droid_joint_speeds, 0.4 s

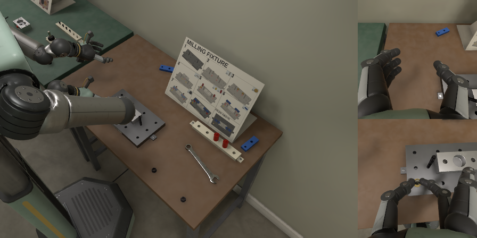R joints 51 -5 -128 101 57 -100 151, 338 127 79, 65 6 -76, 20 -98 9, 7, tips 0 -13 145, 23 94 136, 0 11 147, -23 90 138. L joints -6 58 -51 135 54 -61 116, 451 293 171, 75 15 -64, 15 -99 -4, 72, tips 0 45 145, 23 -44 147, 0 -44 147, -23 -44 147. Torso joints 934. Base. Camera 138 -819 1158, 33 49 -81, 83 -55 0

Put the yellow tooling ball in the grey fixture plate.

[-0.04, 0.00, 0.00, -0.04, 0.00, 0.04, -0.01, 1.00, 0.000, 0.000, 0.000, 0.000, 0.000, 0.000, 0.000, 0.000, 0.000, 0.000, 0.000, 0.000, 0.00, 0.00, 0.00, 0.00, 0.00, 0.00, 0.00, 0.43, 0.000, 0.000, 0.000, 0.000, 0.000, 0.000, 0.000, 0.000, 0.000, 0.000, 0.000, 0.000, 0.000, 0.000, 0.000, 0.000]
